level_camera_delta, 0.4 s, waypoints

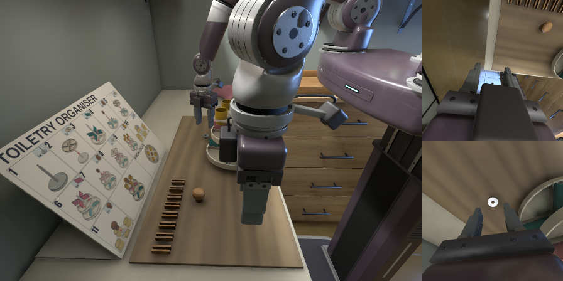R -32 371 738, 0 100 0, 84 0 -54, 48. L 54 239 220, 0 100 0, 9 0 100, 51. Base. Camera 449, -1 52 85, 100 2 0

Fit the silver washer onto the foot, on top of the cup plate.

R500552499 L500500500 B500500500
